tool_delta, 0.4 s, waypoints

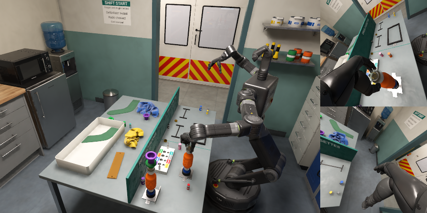R 499 617 1716, 0 100 0, -77 0 64, 96, tips 15 -12 123, 21 106 124, 4 106 125, -13 107 122, -28 104 102. L 191 797 901, -1 100 0, 23 0 -97, 41, tips 15 -18 124, 23 -75 125, 7 -73 125, -10 -43 56, -22 -41 51. Base. Camera 1009, 1 50 86, 100 -3 0

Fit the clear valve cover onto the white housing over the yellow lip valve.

R500500500501500500500 L502502504499501505486t503475494i499514497m500511497r500500500l500500500 B500500500
